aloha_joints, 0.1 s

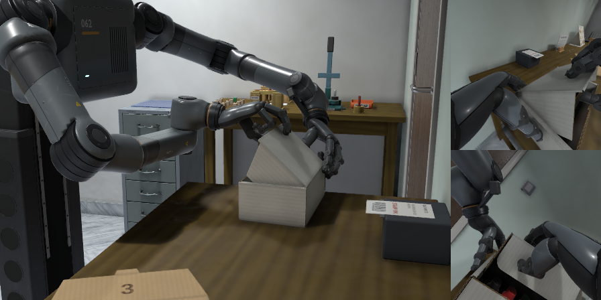R joints 37 19 -80 103 -46 -79 94, 502 124 949, 72 15 -68, 67 8 73, 27, tips 17 29 122, 26 73 124, 6 72 122, -13 40 64. L joints 32 67 -45 98 112 -40 2, 563 181 872, -27 -61 -74, -92 39 1, 93, tips 17 8 123, 29 -102 124, 6 -101 124, -13 -40 67. Torso joints 657. Base. Camera 870 -1020 1192, -39 89 -22, 92 40 -1
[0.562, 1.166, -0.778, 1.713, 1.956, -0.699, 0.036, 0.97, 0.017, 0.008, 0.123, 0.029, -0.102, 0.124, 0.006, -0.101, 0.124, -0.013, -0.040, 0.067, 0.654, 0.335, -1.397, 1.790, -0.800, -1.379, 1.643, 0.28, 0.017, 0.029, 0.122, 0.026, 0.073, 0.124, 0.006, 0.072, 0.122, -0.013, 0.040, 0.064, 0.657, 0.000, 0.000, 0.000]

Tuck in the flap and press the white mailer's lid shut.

[0.562, 1.164, -0.778, 1.712, 1.957, -0.702, 0.034, 0.94, 0.017, 0.007, 0.124, 0.029, -0.098, 0.125, 0.006, -0.100, 0.124, -0.013, -0.040, 0.067, 0.655, 0.336, -1.398, 1.780, -0.807, -1.373, 1.652, 0.44, 0.017, 0.015, 0.124, 0.026, 0.077, 0.124, 0.006, 0.077, 0.125, -0.013, 0.040, 0.067, 0.657, 0.000, 0.000, 0.000]
